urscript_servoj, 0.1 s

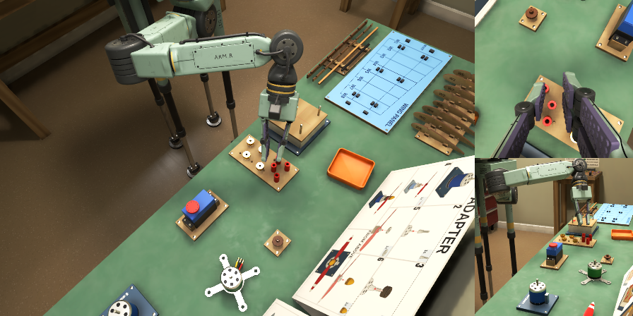R joints 58 109 -77 110 80 -101 -82, 756 -94 971, 36 -40 -84, -74 -67 0, 21. Torso joints 591. Camera 1095 -364 1648, -47 24 -85, 56 83 -8
servoj([1.0141, 1.9046, -1.3513, 1.9178, 1.3894, -1.7624, -1.4330])
rq_move(211)
set_torso([0.591])

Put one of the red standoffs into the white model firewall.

servoj([1.0271, 1.8874, -1.3612, 1.9549, 1.3556, -1.7381, -1.4297])
